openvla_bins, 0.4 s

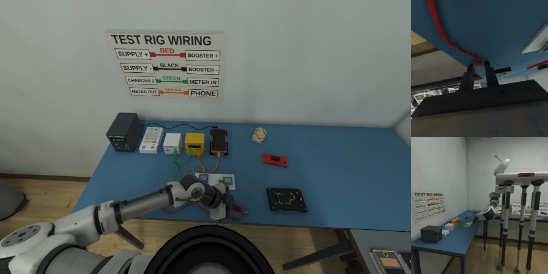R 117 269 629, 70 52 49, 7 -74 67, 24. Base. Camera 663, 0 -68 -74

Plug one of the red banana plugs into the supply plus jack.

128 129 128 128 128 128 0 128 128 128
